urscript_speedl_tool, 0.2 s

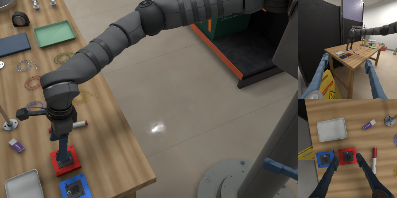R -274 771 453, -22 97 -11, -44 0 90, 62. L 256 610 251, -95 8 32, 32 16 93, 124. Camera 867, 0 77 64, 100 0 0

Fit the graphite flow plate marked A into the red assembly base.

speedl(in_tool([-0.045, -0.002, -0.154, -0.02, 0.55, -0.01]), a=5) # right
rq_move(127) # right
speedl(in_tool([0.000, 0.000, 0.000, 0.00, 0.00, 0.00]), a=5) # left
rq_move(0) # left
